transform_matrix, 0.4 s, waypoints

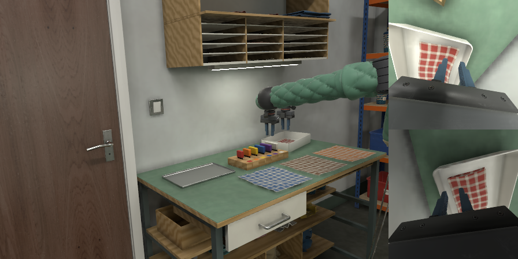R 997 -302 895, 0 0 -100, -97 -22 0, 27. L 951 -93 895, 0 0 -100, 97 23 0, 28. Base. Camera -427 1423 1346, 81 -55 -19, -57 -82 -6
right matrix: 0.223 -0.975 -0.002 0.997 -0.975 -0.223 0.005 -0.302 -0.005 0.001 -1.000 0.895; gripper: 0.027
left matrix: -0.227 0.974 -0.001 0.951 0.974 0.227 0.000 -0.093 0.000 -0.001 -1.000 0.895; gripper: 0.028
base: 0.000 0.000 0.000

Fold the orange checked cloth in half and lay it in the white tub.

right matrix: 0.223 -0.975 -0.003 0.997 -0.975 -0.224 0.005 -0.303 -0.006 0.001 -1.000 0.905
left matrix: -0.227 0.974 -0.002 0.951 0.974 0.227 0.000 -0.093 0.001 -0.002 -1.000 0.905
